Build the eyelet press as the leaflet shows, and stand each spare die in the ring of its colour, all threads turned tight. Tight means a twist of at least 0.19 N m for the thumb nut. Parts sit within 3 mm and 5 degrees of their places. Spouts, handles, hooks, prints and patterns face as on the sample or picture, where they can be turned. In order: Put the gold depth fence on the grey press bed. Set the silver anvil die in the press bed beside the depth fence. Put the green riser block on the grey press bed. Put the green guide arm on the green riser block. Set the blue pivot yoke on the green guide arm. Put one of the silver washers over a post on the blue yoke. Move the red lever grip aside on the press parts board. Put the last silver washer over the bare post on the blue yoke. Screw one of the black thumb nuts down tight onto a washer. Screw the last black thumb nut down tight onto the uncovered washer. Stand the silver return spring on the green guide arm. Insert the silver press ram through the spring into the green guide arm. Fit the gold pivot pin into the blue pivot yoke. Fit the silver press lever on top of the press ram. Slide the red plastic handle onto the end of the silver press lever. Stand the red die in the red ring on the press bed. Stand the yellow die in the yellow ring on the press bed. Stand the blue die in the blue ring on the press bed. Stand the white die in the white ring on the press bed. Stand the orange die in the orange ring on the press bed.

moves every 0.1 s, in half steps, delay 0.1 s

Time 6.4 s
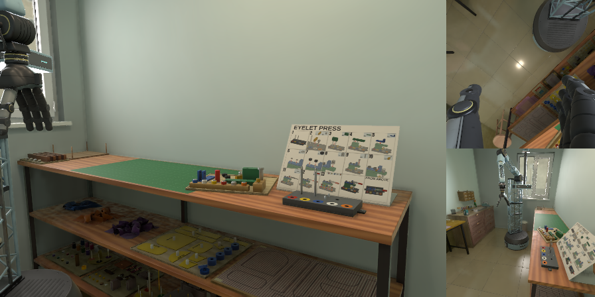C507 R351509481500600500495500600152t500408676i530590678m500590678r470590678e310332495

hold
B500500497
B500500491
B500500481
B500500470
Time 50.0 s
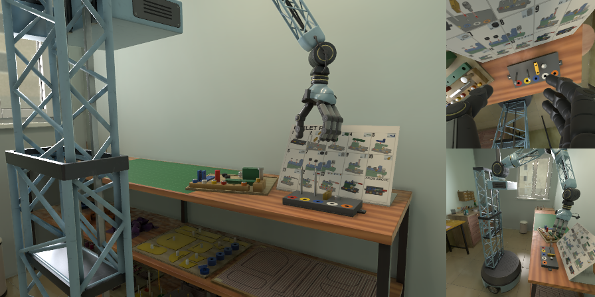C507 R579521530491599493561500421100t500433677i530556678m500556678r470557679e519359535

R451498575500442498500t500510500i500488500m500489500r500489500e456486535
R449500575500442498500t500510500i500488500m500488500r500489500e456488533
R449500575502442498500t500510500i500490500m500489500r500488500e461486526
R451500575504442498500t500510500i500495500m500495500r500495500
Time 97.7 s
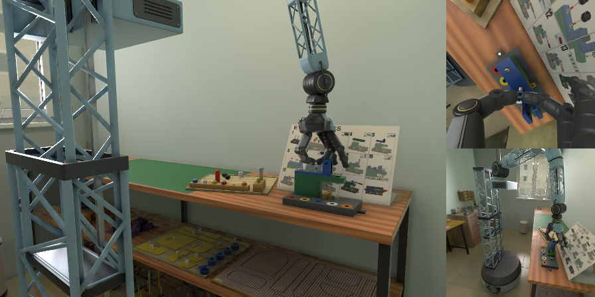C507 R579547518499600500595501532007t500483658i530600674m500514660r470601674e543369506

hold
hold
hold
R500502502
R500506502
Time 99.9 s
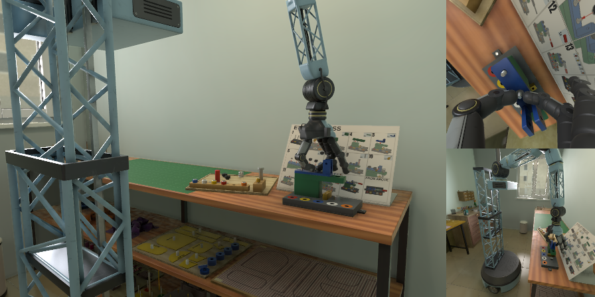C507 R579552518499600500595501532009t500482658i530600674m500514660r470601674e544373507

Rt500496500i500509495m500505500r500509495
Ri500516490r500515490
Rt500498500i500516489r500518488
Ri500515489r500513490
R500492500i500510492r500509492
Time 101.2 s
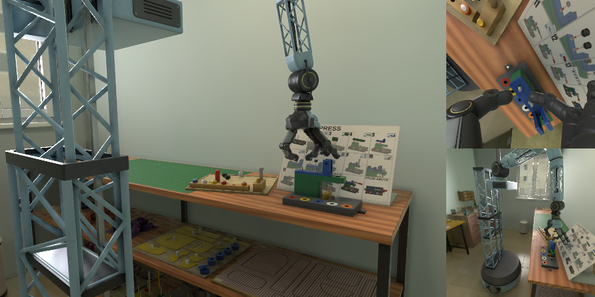C507 R563545530500600500596500528032t500471658i530625657m500527661r470624657e533363520

R394506582500506500500
R394508582500508502500
R394508582500508502500
R394508582500506500500
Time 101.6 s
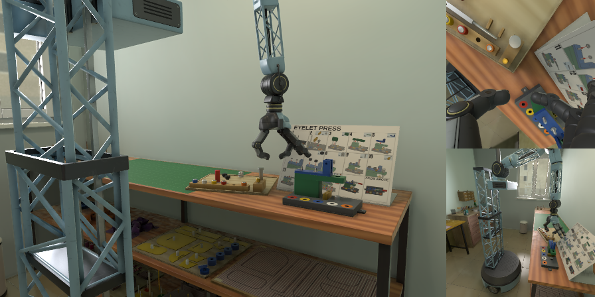C507 R544546546500600500597500523037t500469658i530625657m500529661r470625657e523363533

R396506582500506500500
R396506582500506500500
R394508580500506500500
R394508582500508500500
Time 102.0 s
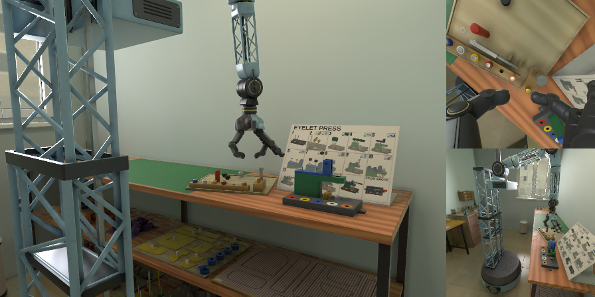C507 R519547565500600500598500518037t500469658i530625657m500529661r470625657e501364553

R396508580500508500500
R405514573500506500500
R418526563502504500500
R442540546
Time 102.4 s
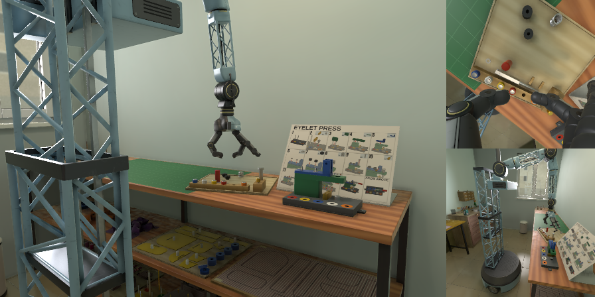C507 R500549579500600499599500513037t500469658i530625657m500529661r470625657e485366563

R464546528500502500500
R485542510
R496532504
R500516500
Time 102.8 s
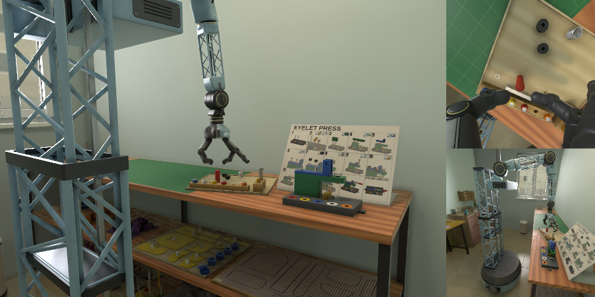C507 R491558586500600499599500512037t500469658i530625657m500529661r470625657e476375569

hold
R500500500
hold
hold
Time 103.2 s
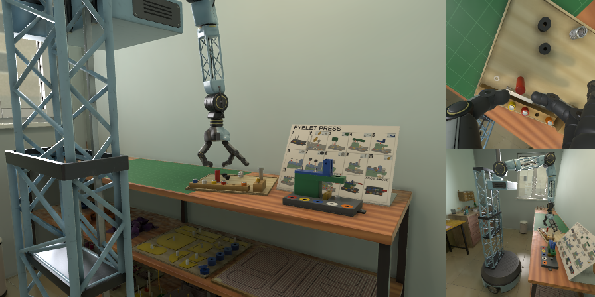C507 R491560586500600500599500512037t500469658i530625657m500529661r470625657e477377569

R500504498
R500510498
R500520500
R500528500
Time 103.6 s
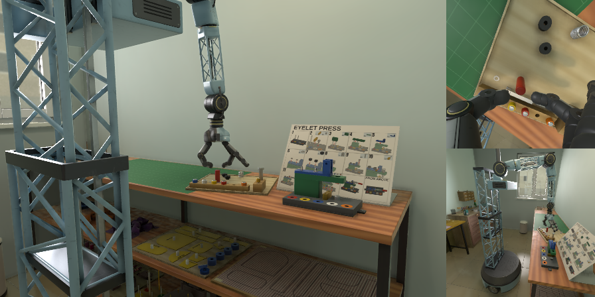C507 R491562586500600500599500512037t500469658i530625657m500529661r470625657e478378569

R500532500
R500530500
R500520500502500502500
R500512498
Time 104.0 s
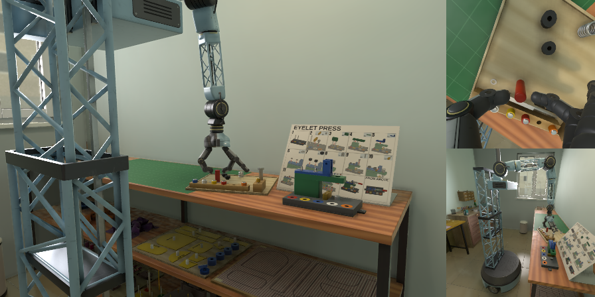C507 R491568586500600499599500512037t500469658i530625657m500529661r470625657e480385570

hold
R500502500
hold
Rt500504500m500498500
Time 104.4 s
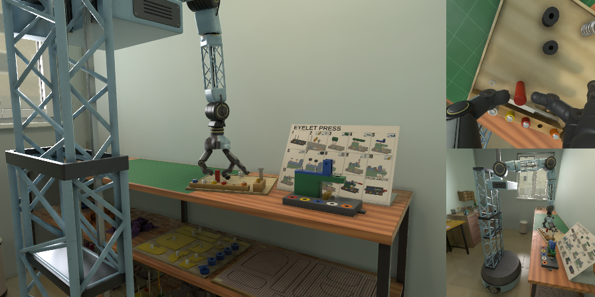C507 R491569586499600500599501511037t500469658i530625657m500529661r470625657e481386570

Rt500507500m500494500
hold
Rm500494500
Rm500494500
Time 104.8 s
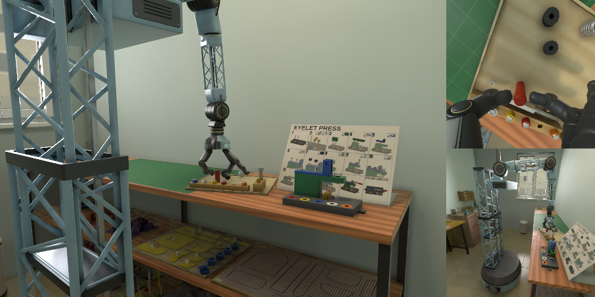C507 R491569586499600500599501511028t500474658i530625657m500525661r470625657e481386570

Rt500502500m500494500
Rt500503499m500494499
Rt500504499m500494499
Rt500500499m500498499
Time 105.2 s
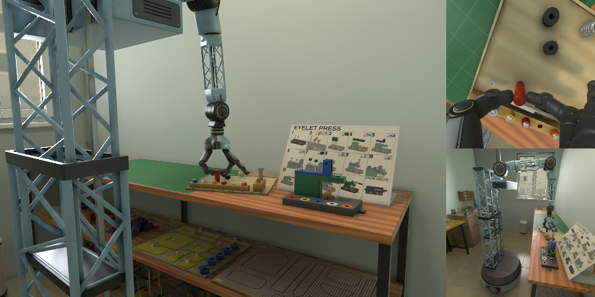C507 R491569586499600500599501512019t500476658i530625657m500519661r470625657e481386570

Rt500501498i500497503m500495497r500497502
Rt500503498i500493506m500492496r500493506
Rt500505497i500493506m500491495r500493506
Rt500505498i500492506r500492506
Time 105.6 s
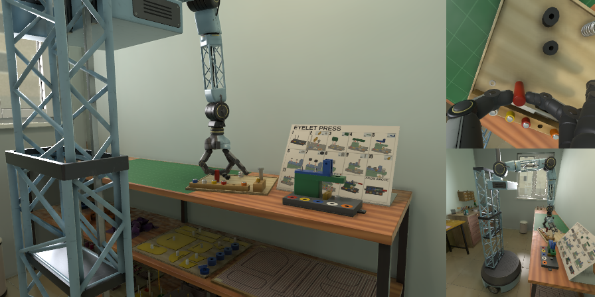C507 R491569586499600500599501512016t500476657i530621660m500516660r470621660e481386570

Rt500506498i500492506m500491496r500492506
Ri500492506r500492506
Ri500492505r500492505
Ri500492505r500492505
